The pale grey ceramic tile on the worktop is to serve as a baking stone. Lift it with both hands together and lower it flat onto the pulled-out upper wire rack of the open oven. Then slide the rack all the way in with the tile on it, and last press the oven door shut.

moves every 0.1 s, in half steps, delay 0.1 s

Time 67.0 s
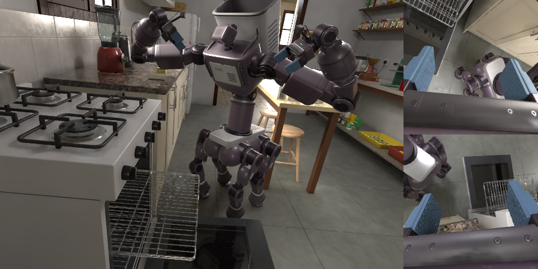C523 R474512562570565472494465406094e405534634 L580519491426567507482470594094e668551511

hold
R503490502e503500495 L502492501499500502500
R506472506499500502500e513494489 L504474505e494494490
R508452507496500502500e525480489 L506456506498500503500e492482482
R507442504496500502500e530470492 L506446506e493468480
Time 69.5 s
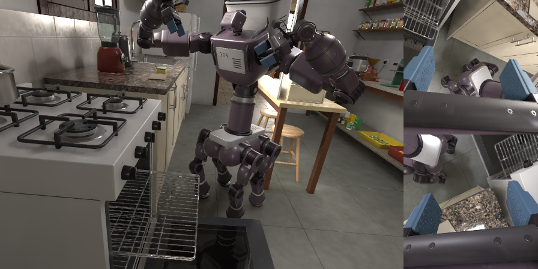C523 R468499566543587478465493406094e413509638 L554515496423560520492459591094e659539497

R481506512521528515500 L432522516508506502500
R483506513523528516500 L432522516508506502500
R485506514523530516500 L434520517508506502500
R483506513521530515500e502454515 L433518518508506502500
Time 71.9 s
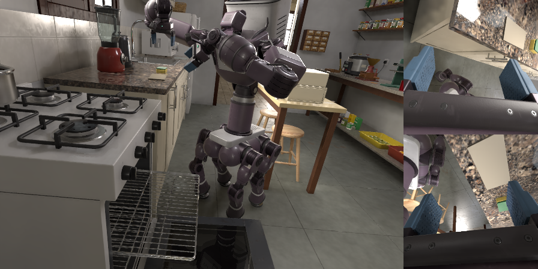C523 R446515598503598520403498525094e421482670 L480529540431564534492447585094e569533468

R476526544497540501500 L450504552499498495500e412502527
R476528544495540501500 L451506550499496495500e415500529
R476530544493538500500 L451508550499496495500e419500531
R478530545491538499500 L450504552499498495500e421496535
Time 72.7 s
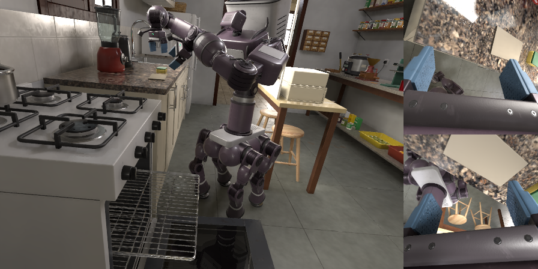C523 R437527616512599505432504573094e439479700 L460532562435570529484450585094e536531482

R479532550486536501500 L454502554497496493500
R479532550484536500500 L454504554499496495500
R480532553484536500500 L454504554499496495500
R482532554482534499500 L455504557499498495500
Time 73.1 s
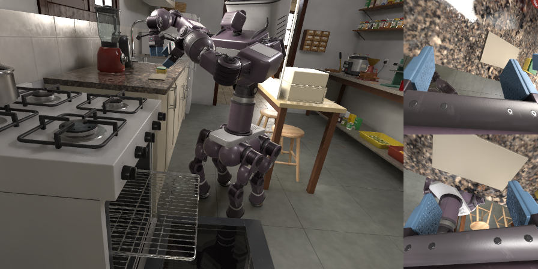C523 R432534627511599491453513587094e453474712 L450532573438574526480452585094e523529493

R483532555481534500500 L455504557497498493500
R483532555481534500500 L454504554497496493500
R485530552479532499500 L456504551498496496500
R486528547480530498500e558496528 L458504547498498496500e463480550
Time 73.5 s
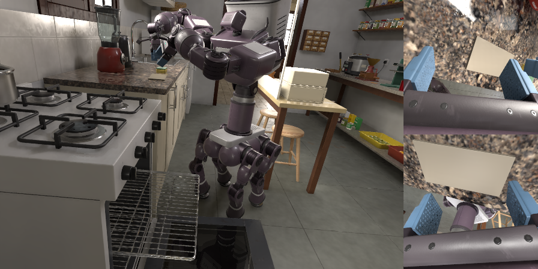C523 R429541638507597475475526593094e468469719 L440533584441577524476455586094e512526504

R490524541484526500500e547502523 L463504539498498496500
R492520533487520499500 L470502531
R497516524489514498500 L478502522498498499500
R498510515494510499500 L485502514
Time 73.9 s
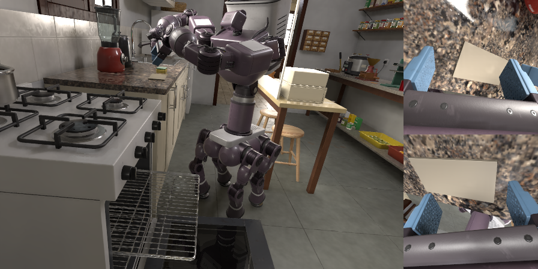C523 R427545645504593464490536593094e476470723 L434534591442579522474457586094e507523512

R498504508496506500500 L490502508
R498502503 L498500503500500500500
R499500502500500500500
R500500500 L500500500
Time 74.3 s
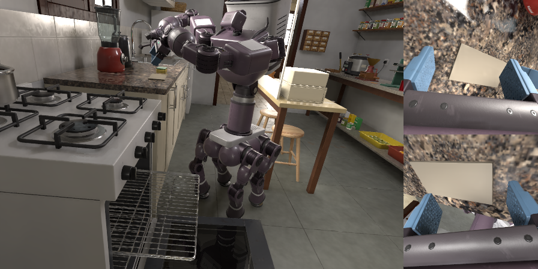C523 R427546647503593462492538592094e478470723 L433534593442579521473457586094e506523514

hold
R504504500500500500490 L500506500500500500490
R507510504 L501516498
R512518507498502499467 L500534496500502500467
R520526510496502500500 L500552493
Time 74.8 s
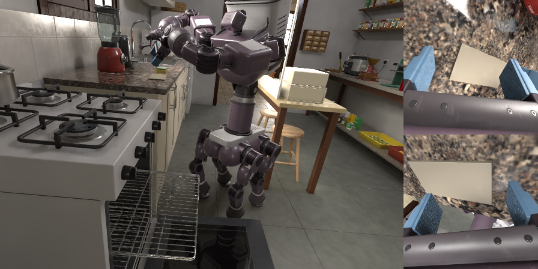C523 R428547647503593462493538592094e478469723 L433536592442579522473457586090e507525513

R525534513496502500460 L500566493500502500460
R527536514496502500460 L501570494500502500468
R523536512496502500462e509506505 L500566496500504500472
R516534507 L500556496
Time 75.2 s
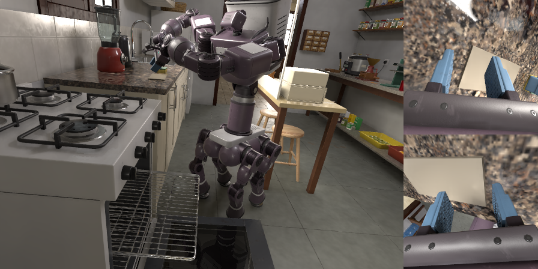C523 R433554649503591459494541591042e481469724 L433550591443579522475457587033e510533512

R510532503 L501544498
R506528501498500499500 L500534500
R503524499 L499526502
R500518500 L501518503
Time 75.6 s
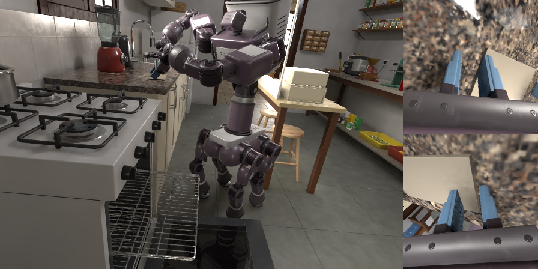C523 R434560650503591458495542591026e478470724 L433558590443579523476457587026e511538512

R500514500 L501514503
R500508500 L500508500
R500508500 L500510500
L500510500501500498500
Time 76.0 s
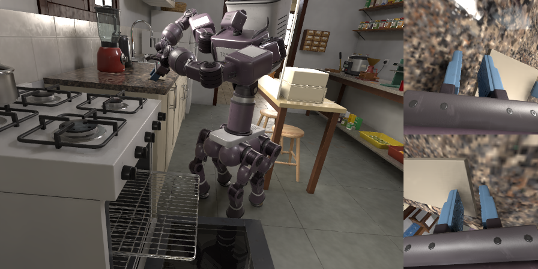C523 R434562650502591458494542591025e477470723 L433560591443579523476457587026e512538513

hold
hold
R500504493 L500504504
R499500486 L499500506
R500500472 L499500509
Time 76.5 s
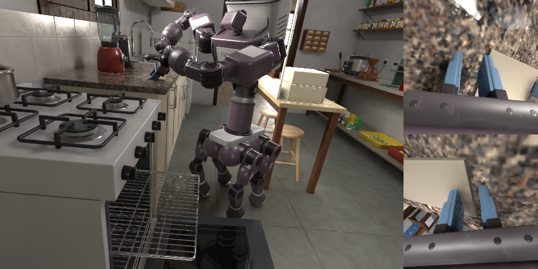C523 R434562650503591459495541591026e476470723 L433560591443579523476457587026e511538513

R502500462 L500500512
R503500460 L498500511
R503500460 L498500511
R503500464 L500500512
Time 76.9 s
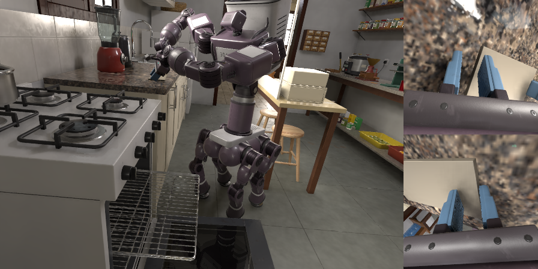C523 R435562643502591459495541591026e470469720 L433560593443579523476457587026e511538514

R501500470e478508494 L499500513
R501500479 L500500516
R502500478 L500500523
hold
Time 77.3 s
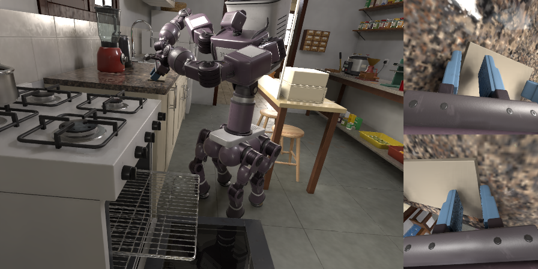C523 R435562639502592460495540591029e468470719 L432560593443580521475459588029e510538515

R502498480 L502498524
R501492482 L502492524
R501484482493500500507 L502484524
R501472482 L502470524
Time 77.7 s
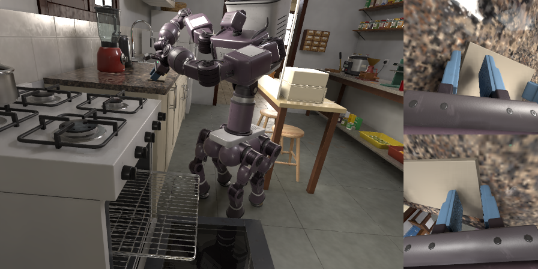C523 R435561639502592461495539592029e468470719 L432559593443580520475460588029e509537515

R501464482 L504460525
R501466482493498500500 L504462525
R501474482 L504472525
R501484482 L502484524509502501507
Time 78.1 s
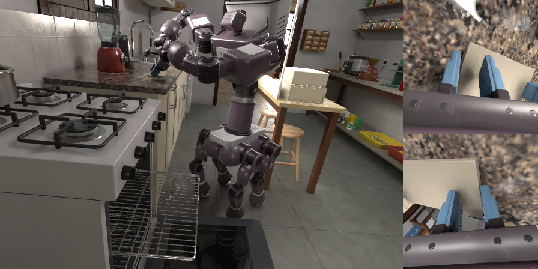C523 R435555639502592461495539592029e472469721 L432553593443580520475460588029e508533515

hold
hold
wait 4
R497498477493496500500 L503496518509500501500
R492498470493494500500 L501496510509498501500e500500500
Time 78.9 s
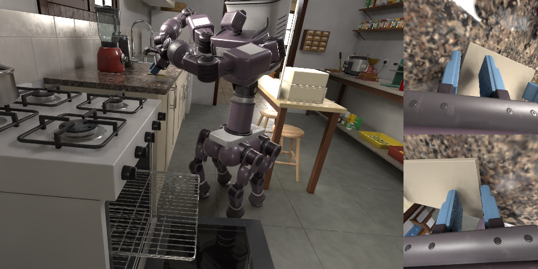C523 R435553639502592461495539592029e472469721 L432552593443580519475461588029e508533515

R486498457494490499500 L498496499509494501500
R480498448494488499500 L497496489508490498500
R473498435494484499500e429530474 L494496478508484498500
R466496424492480498500e418536465 L492496467507480497500
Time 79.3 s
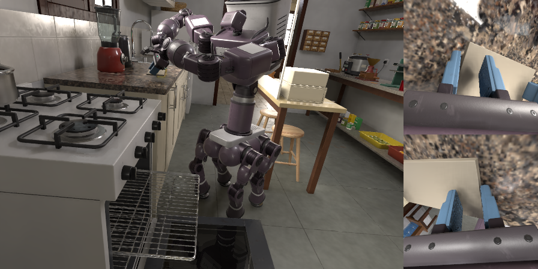C523 R431553633506592462490539592029e463472717 L431551588443581515468461587029e509531512

R459496413493476496500e408536452 L489496456507478497500
R456496406493474496500 L487494451508476495500
R456496402493474496500 L487494448508474495500
R457496400495474497500 L487494448507474497500
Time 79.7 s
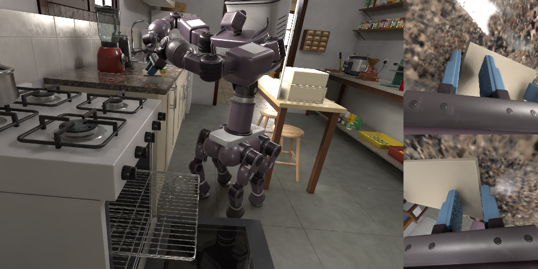C523 R422553619515592464476539589029e445479707 L429551574444583505452464580029e511530508

R459494401495474497500 L486494450507474500500
R461496398496474495500 L484496449508474498500
R463496399494474494500 L484496449508474498500
R468494397494476494500 L487494448507474497500
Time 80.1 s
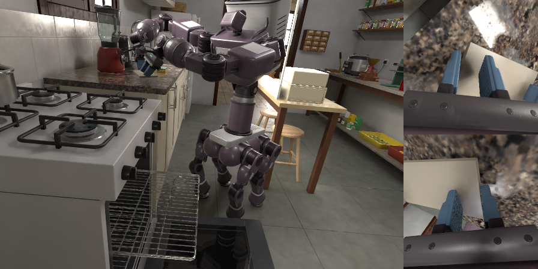C523 R412552602523592469461538584029e430486691 L427551559448585494437466570029e514529504

R481494395495480497500e445526409 L492494447507478500500
R495494395495482497500e454520410 L502494443507482500500
R515496393495486497500e462516412 L512496437507486500500
R531496393493492496500 L522494436506490501500
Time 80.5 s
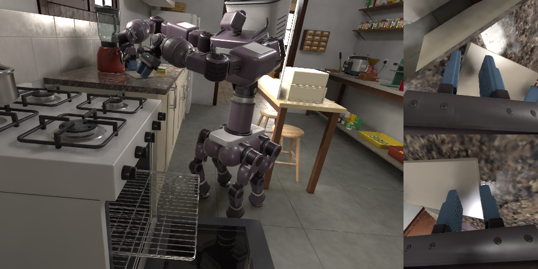C523 R406552584529592473450538578029e420490674 L427550544452587486426469559029e518528498

R549496394 L534496432
R562496392 L541498427508500502500
R572496391493502496500 L548496424506502501500
R578494393493502496500 L551496426505504503500
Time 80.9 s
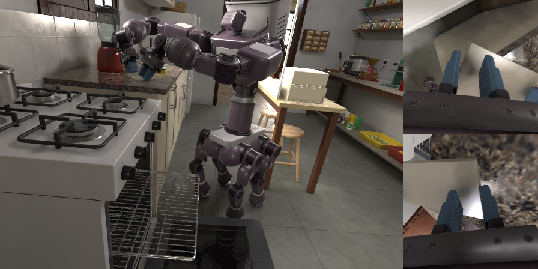C523 R414552566529592474449539577029e416493659 L436550526454588485423470557029e531529486

R578494393493504496500e489504409 L551496426505504503500
R579496391493504496500 L550498423505504503500
R578496393493504496500 L549498425505504503500
R580496394492504498500 L551496426505504503500
